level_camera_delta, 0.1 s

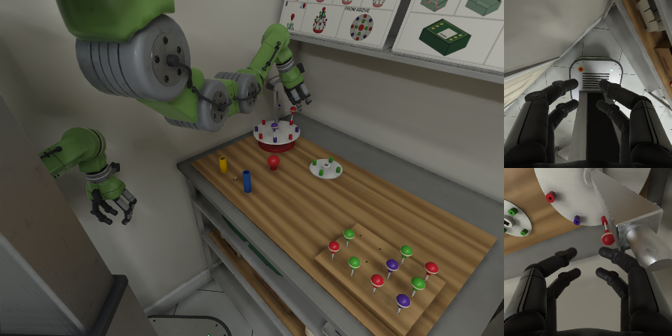R 156 447 989, 38 91 15, -31 -3 95, 32, tips 18 -23 147, 18 24 147, -18 20 146, -18 -20 146. L -428 595 583, 0 100 0, 100 0 -5, 29, tips 18 23 147, 18 -22 146, -18 -22 146, -18 22 146. Base. Camera 619, -3 60 80, 100 6 0

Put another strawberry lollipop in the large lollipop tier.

R517498446499505501501t500500500i500500500m500503501r500496501 L500500500500500500501t500501500i500500501m500500501r500500501 B500500500
